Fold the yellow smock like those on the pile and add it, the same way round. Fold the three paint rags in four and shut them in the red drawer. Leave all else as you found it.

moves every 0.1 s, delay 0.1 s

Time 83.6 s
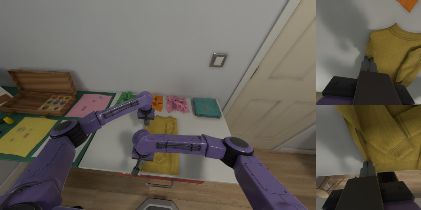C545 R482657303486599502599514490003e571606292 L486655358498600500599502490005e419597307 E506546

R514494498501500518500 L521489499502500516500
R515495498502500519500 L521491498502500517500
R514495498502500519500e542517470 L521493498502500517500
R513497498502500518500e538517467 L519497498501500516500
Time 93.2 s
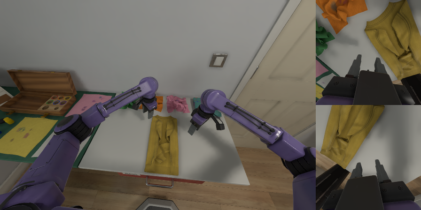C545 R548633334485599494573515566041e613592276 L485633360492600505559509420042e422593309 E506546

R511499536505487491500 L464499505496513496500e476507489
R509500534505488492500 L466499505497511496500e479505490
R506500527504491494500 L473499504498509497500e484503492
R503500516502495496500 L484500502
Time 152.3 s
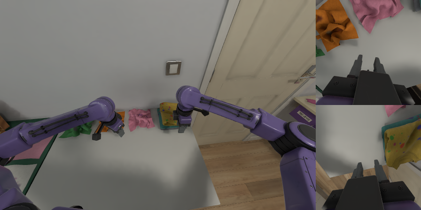C545 R528629333500600500497500600036e601578289 L451636332503599510584503446036e378582279 E506546

R460502506 L509509515498514502500
R462503507 L509510515498514502500
R466502508 L508511515499515502500
R469503509e471503509 L508512515499515502500
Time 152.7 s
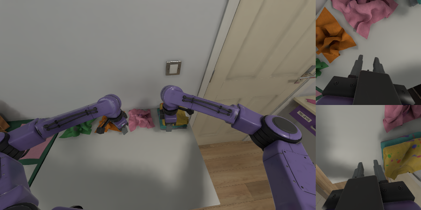C545 R513630335501600499497501600032e588578295 L454640337502600507572503431033e383584285 E506546

R472504511501497501500e473507507 L508512515499515502500
R474506513501494501500e472510506 L508513514498514502497
R476512519501490501500 L507513514498514502500
R477519525502487501500 L506514513498514502500e514510511
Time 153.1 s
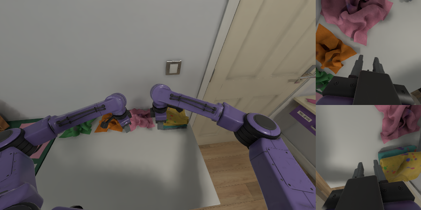C545 R504630339500600500494500600032e577579298 L456643342501600505560503420032e388587291 E506546

R480526531502484501500 L506514513499512502500e513510510
R482530533502484500500 L505514514499510502500e513511509
R486532530502484500500 L505516514
R490533525502486500500 L506518513
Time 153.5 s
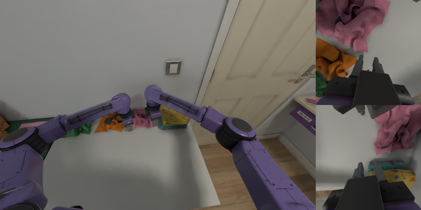C545 R495640351500600500474500597032e564585299 L459649348498600502545503411030e393590295 E506546

R495533520502490501500 L505519511
R498532515502494501500 L504519509
R500531510 L502520506
R501530507e489514496 L501519503
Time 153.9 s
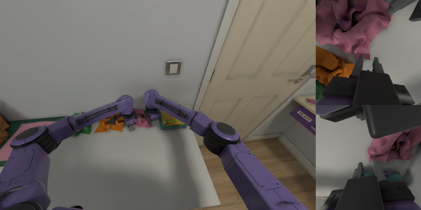C545 R493652357499600501463498593032e554590298 L461656352498600502544503410030e397593297 E506546

R501528504e492514495 L500517501
R501525502 L500515500
R500516500 L500510499
hold
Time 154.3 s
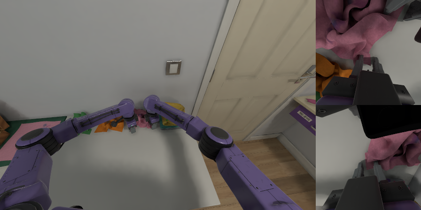C545 R493662359499600502462498593032e550595296 L461662353498600502544503410030e399596297 E506546

hold
R500503501500500500497
R500503501500500500497
R501503500
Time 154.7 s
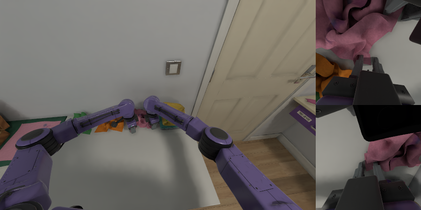C545 R493663359499600503462497593029e550595296 L461663353498600503544503411030e398596297 E506546

R501503500499500500500
hold
hold
hold
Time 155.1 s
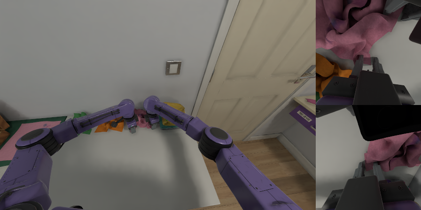C545 R493662359499600503462497593029e550595297 L461663353498600503544503410030e398596297 E506546

R500503501 L500503501499501500497
R500503502499500500495 L499503502
L499503503499500500493
R500503503499500500492 L499503503500500499490
R500503503 L499503503
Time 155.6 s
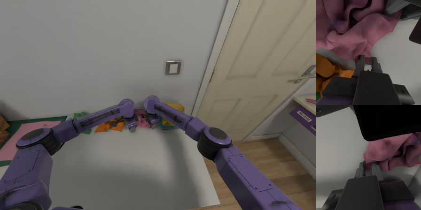C545 R493662360498600503462497593019e549595297 L460662354498600503544503410018e399596298 E506546

R500503503500500499492 L498503502500500500494
R499503503 L498503503e501504499
R499503503500500500497 L498503503499500500496
R499503503 L498503503
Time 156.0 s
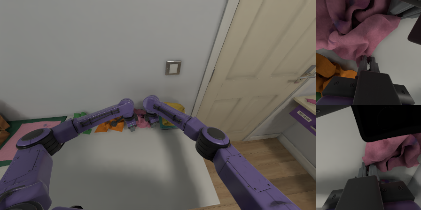C545 R492662361499600503462497592007e547595296 L460662354499600503544504410008e398596298 E506546

R500504503499500500497 L498503503499500500497
R500504503
R500504503500500500504 L498503503500500500504
R500504503
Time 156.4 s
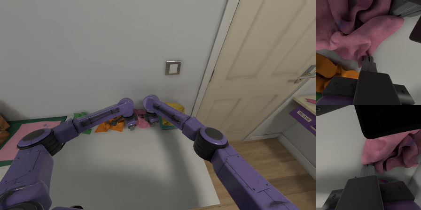C545 R492662361499600502462497593003e545594296 L460662355499600503544503410002e399597298 E506546

R500504502500500500495 L499503502500499500495
hold
hold
hold
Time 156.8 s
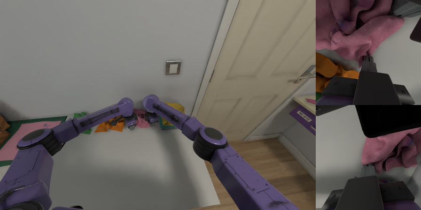C545 R492662362498600503462497592002e544594296 L460662355499600503544503410002e399597298 E506546

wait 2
R501493497499502499500 L498495494499503500500
R501483491499504499500 L496486487499505500500
R502471486499505499500e526494507 L494476482499507500500
R502466481498505500500e526493506 L494471478498508500500
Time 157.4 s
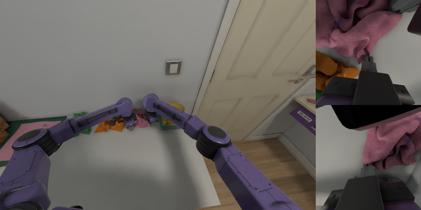C546 R492659359499600502465498594002e548593296 L459660352499600502541503409002e397595295 E506546

R503463479498506500500 L495468475498509500500
R503463478498506500500 L497467474498509500500
R504463475498506499500 L498465474498508500500e485486490
R506461472498505499500 L500463472498507500500e487486491
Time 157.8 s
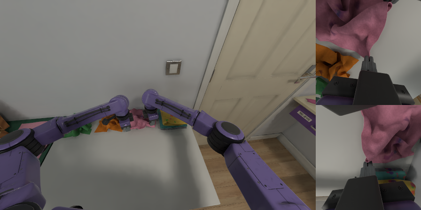C545 R493646352499600501472498596002e557590298 L457648343500600501531501405002e391590293 E506546

R509460468499505499500 L501460470499506500500e488485491
R513459466499505500500 L502458469499506500500e489482492
R516460464499505500500 L503457468499506500500e491481493
R518460463498505500500 L503456468499506500500e491479493
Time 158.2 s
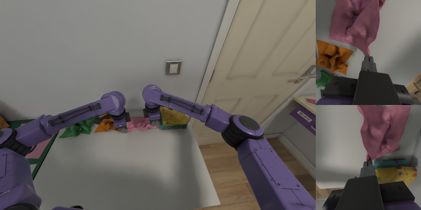C545 R496631341499600501478499598002e568583299 L457633333500600501523501403002e386585289 E506546

R519460463499505499500 L503456467499506500500e492480493
R520458463499505499500e529471494 L503456467499505500500e494480495
R522456463499504500500e529469491 L507455467499504500500e499478500
R524455464498503500500e529468489 L513454467499503501500e504476504
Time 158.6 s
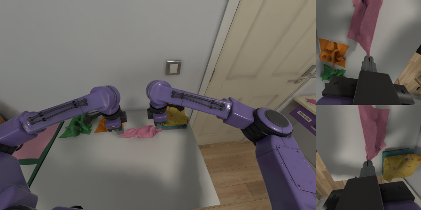C545 R503617327500600501484499599002e580573298 L458618321500600501517501401002e383578286 E506546

R527457467e529467486 L520455468499503501500e511474511
R529460469499502499500e528471484 L525459470499503501500
R531470471499502499500 L528468473499503500500
R532479473499502499500 L529478475
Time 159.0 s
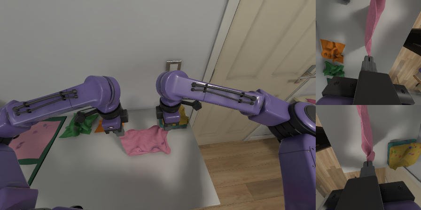C545 R511603317499600501486499599002e591562293 L464603311500600501514501401002e385568289 E506546

R534488477 L531487478
R536492480 L533493480
R538496483e533502477 L536496483e530489522
R538497485 L536497485e533491522
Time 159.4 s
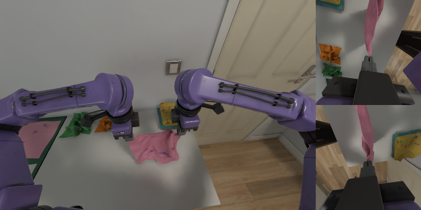C545 R524597307500600501488499599002e603557285 L477597301500600500512500401002e394561296 E506546

R537499487 L536498487e534491520
R534499490 L532499490e530492516
R523500493 L521500493e521496510
R511499497
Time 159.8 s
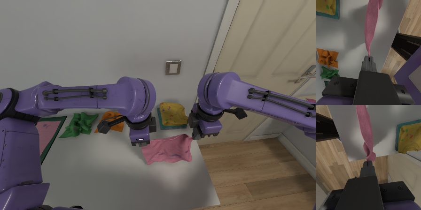C545 R537596302500600500488500599002e613559276 L489596297499600500512500401002e406557303 E506546

hold
hold
hold
L501500500
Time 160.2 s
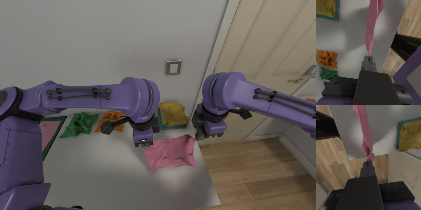C545 R539596302500600500488500599002e616560274 L490596296500600500512500401002e408557304 E506546

hold
hold
hold
hold
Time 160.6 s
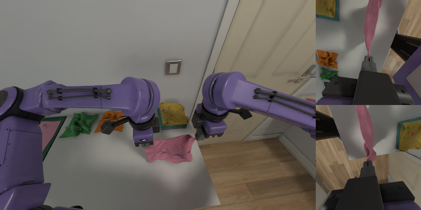C545 R539596302500600500488500599002e615560274 L490596296500600500512500401002e408557304 E506546

hold
hold
hold
hold
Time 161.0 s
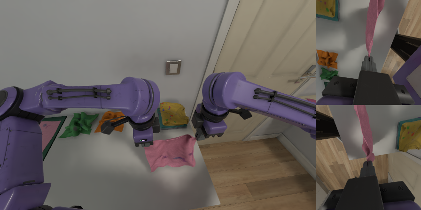C545 R539596302500600500488500599002e616560274 L490596296500600500512500401002e408557304 E506546

hold
hold
hold
hold
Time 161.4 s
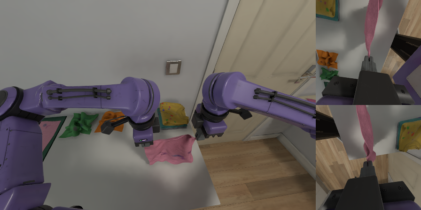C545 R539596302500600500488500599002e616560274 L490596296500600500512500401002e408557304 E506546

hold
hold
hold
hold
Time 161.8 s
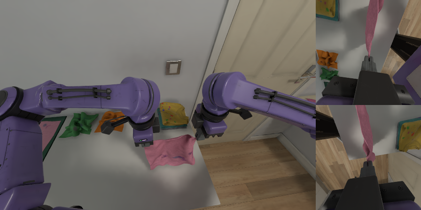C545 R539596302500600500488500599002e616560274 L490596296500600500512500401002e408557304 E506546

hold
hold
hold
hold
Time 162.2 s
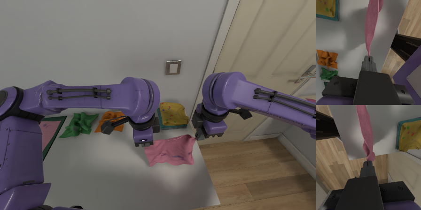C545 R539596302500600500488500599002e616560274 L490596296500600500512500401002e408557304 E506546

hold
hold
hold
hold
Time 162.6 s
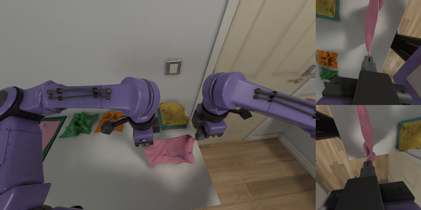C545 R539596302500600500488500599002e616560274 L490596296500600500512500401002e408557304 E506546

hold
hold
hold
hold
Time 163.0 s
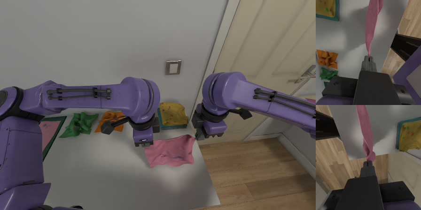C545 R539596302500600500488500599002e616560274 L490596296500600500512500401002e408557304 E506546

hold
hold
hold
hold
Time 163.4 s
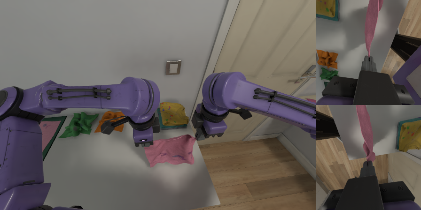C545 R539596302500600500488500599002e616560274 L490596296500600500512500401002e408557304 E506546

hold
hold
hold
hold
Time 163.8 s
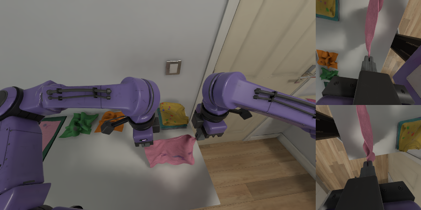C545 R539596302500600500488500599002e616560274 L490596296500600500512500401002e408557304 E506546

hold
hold
hold
R502501496 L500502496
R504503493 L499503492
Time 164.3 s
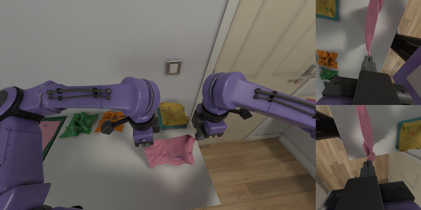C545 R539596302500600500488500599002e616560274 L490596296500600500512500401002e408557304 E506546

R506505489 L499505488
R507506488 L499505487
R507506487 L499505486
R507505487 L499505486
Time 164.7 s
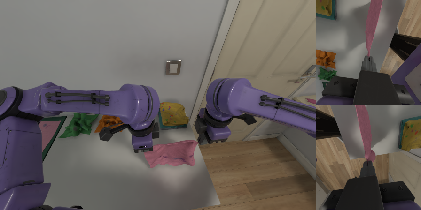C545 R541598298500600500488500599002e618560271 L490598292500600500512500401002e408557304 E506546

R506505488 L499505487
R506504490 L499505489e501504502
R504503494 L499503493
hold
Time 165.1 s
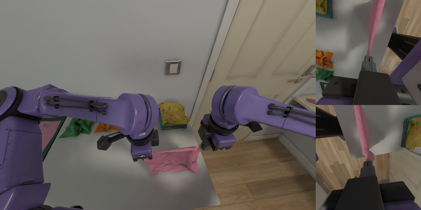C545 R543600294500600500488500599002e621561268 L490600288500600500512500401002e408557304 E506546

hold
hold
hold
hold
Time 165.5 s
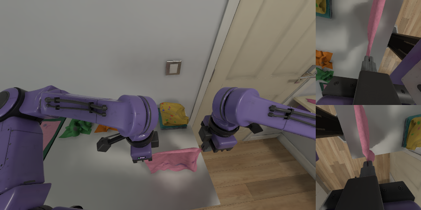C545 R543600293500600500488500599002e621562267 L490600287500600500512500401002e408558304 E506546

hold
hold
hold
hold
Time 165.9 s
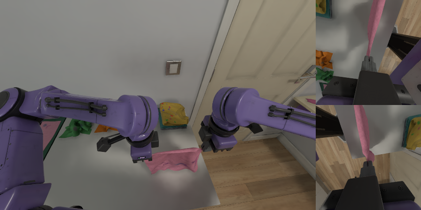C545 R543600293500600500488500599002e621562267 L490600287500600500512500401002e408558304 E506546

hold
hold
hold
hold
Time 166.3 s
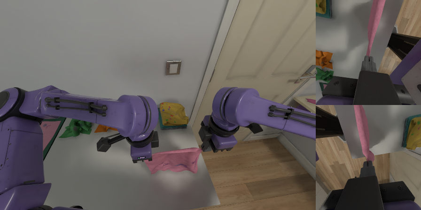C545 R543600293500600500488500599002e621562267 L490600287500600500512500401002e408558304 E506546

hold
hold
hold
hold
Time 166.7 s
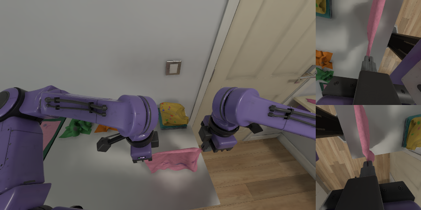C545 R543600293500600500488500599002e621562267 L490600287500600500512500401002e408558304 E506546

hold
hold
hold
hold
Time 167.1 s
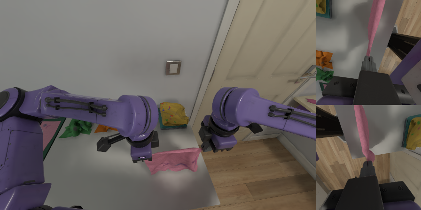C545 R543600293500600500488500599002e621562267 L490600287500600500512500401002e408558304 E506546

hold
hold
hold
hold
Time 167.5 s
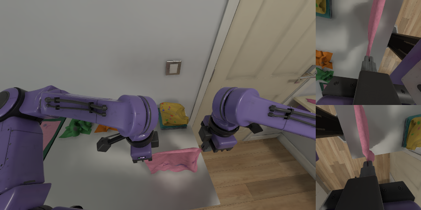C545 R543600293500600500488500599002e621562267 L490600287500600500512500401002e408558304 E506546

hold
hold
hold
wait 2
R500505505 L499505504
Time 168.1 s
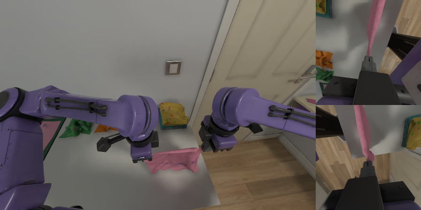C545 R543600293500600500488500599002e621562267 L490600287500600500512500401002e408558304 E506546

R500510509 L498510509
R499515513 L498515513
R499517515 L498517515
R498518517e496515509 L498519516
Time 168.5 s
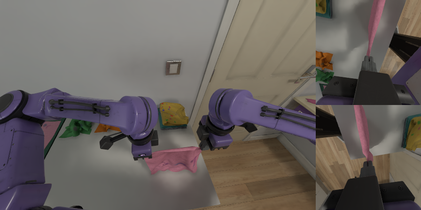C545 R543604297500600500488500599002e621563268 L489604290500600500512500401002e407560305 E506546

R498519518 L497520517
R498521519 L497521519
R498522521 L496522521e497522500
R498523522 L496523522
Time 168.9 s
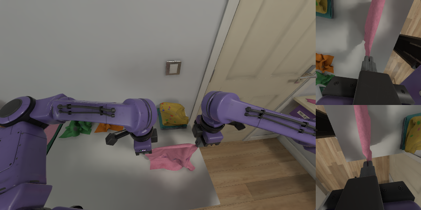C545 R542611303500600499488501599002e619569272 L489611297500600500512499401002e406566305 E506546

R498523523 L496523522
R497523523 L497523523
R497523524 L496524524
R497523524e491519509 L496524524
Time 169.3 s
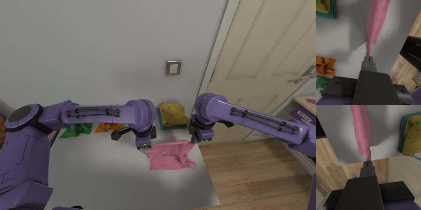C545 R541620311500600499488501599002e617574275 L488620305500600499512499401002e405574305 E506546

R498523524 L496523524e499521498
R498522524 L496522523
R498522523 L496522522
R498520522 L496520522
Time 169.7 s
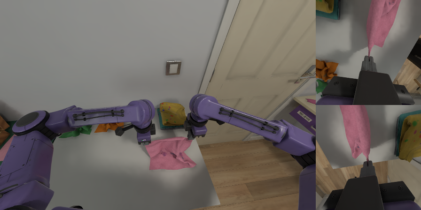C545 R540627319500600499488501599002e613580278 L487627312500600499512499401002e404581304 E506546

R498519521 L496519522
R498517520 L496518520
R498516519 L497516519
R498514518 L497515517e502511499
